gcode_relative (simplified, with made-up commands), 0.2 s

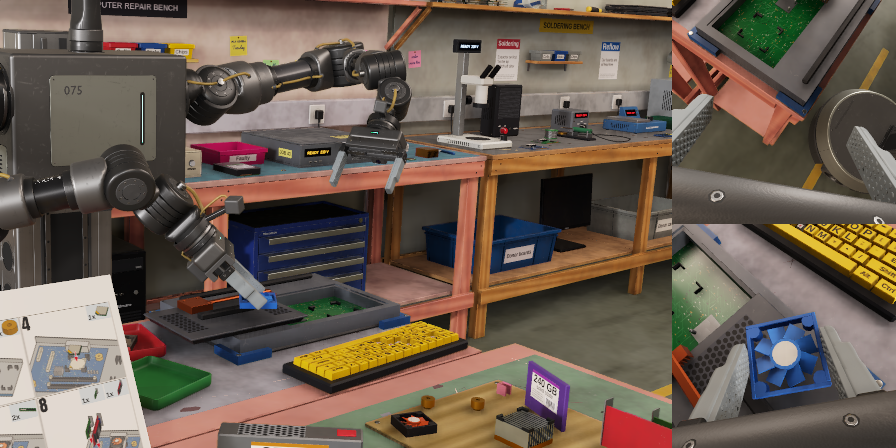R 599 45 883, 37 62 -69, 86 -51 0, 58. L 394 426 1002, 30 -60 -74, -90 -44 0, 110. Camera 1819 -773 1327, -76 61 -22, 62 79 5

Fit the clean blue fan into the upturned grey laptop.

T1 G91 G1 X-13.1 Y46.8 Z-1.3 A-0.3 B0.1 C7.6 S51.5
